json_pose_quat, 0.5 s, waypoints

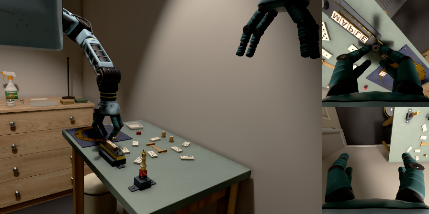R 462 -359 381, 0 0 -100, 0 100 0, 112, tips 19 -66 131, 19 66 131, -19 66 131, -19 -66 131. L 324 152 65, 0 0 -100, -66 75 0, 22, tips 19 19 131, 19 -19 131, -19 -18 131, -19 18 130. Base. Camera 7 -599 343, 58 79 -20, 81 -58 6
{"right": {"position": [0.462, -0.359, 0.381], "rotation": [0.001, 0.000, -1.000, -0.001], "gripper": 0.112, "thumb": [0.019, -0.066, 0.131], "index": [0.019, 0.066, 0.131], "middle": [-0.019, 0.066, 0.131], "ring": [-0.019, -0.066, 0.131]}, "left": {"position": [0.324, 0.152, 0.065], "rotation": [0.002, 0.352, -0.936, -0.001], "gripper": 0.022, "thumb": [0.019, 0.019, 0.131], "index": [0.019, -0.019, 0.131], "middle": [-0.019, -0.018, 0.131], "ring": [-0.019, 0.018, 0.130]}, "base": [0.000, 0.000, 0.000]}

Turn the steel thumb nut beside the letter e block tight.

{"left": {"position": [0.301, 0.157, 0.072], "rotation": [-0.002, 0.850, -0.526, -0.002], "gripper": 0.023, "thumb": [0.019, 0.020, 0.131], "middle": [-0.019, -0.019, 0.131], "ring": [-0.019, 0.019, 0.131]}}
